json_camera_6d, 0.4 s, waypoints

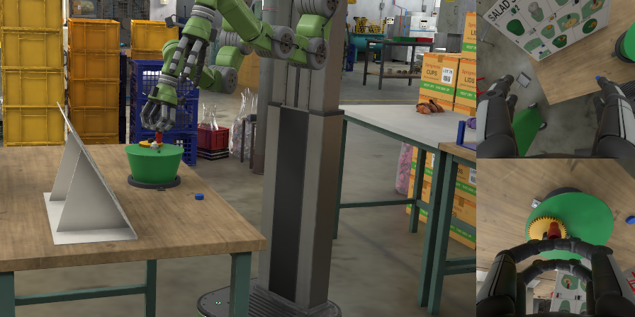R -262 -83 2097, -27 96 -3, 74 19 -65, 0, tips 18 -6 129, 18 4 129, -18 5 131, -18 -5 131. L -136 -213 1726, -28 96 -3, 9 5 99, 126, tips 18 74 147, 18 -74 147, -18 -74 147, -18 74 147. Base. Camera 572, 5 -97 -23
{"right": {"position": [-0.262, -0.083, 2.097], "rotation": [0.621, 0.194, 0.759, 0.737, 0.187, -0.650], "gripper": 0.000, "thumb": [0.018, -0.006, 0.129], "index": [0.018, 0.004, 0.129], "middle": [-0.018, 0.005, 0.131], "ring": [-0.018, -0.005, 0.131]}, "left": {"position": [-0.136, -0.213, 1.726], "rotation": [-0.956, -0.274, 0.104, 0.093, 0.054, 0.994], "gripper": 0.126, "thumb": [0.018, 0.074, 0.147], "index": [0.018, -0.074, 0.147], "middle": [-0.018, -0.074, 0.147], "ring": [-0.018, 0.074, 0.147]}, "base": [0.000, 0.000, 0.000]}

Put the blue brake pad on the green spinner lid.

{"right": {"position": [-0.226, -0.099, 2.042], "rotation": [0.551, 0.179, 0.815, 0.798, 0.173, -0.577], "gripper": 0.042, "thumb": [0.019, -0.030, 0.132], "index": [0.018, 0.029, 0.131], "middle": [-0.018, 0.029, 0.130], "ring": [-0.018, -0.029, 0.130]}, "left": {"position": [-0.137, -0.213, 1.725], "rotation": [-0.956, -0.275, 0.104, 0.093, 0.054, 0.994], "gripper": 0.126, "thumb": [0.018, 0.074, 0.147], "index": [0.018, -0.074, 0.147], "middle": [-0.018, -0.074, 0.147], "ring": [-0.018, 0.074, 0.147]}, "base": [0.000, 0.000, 0.000]}
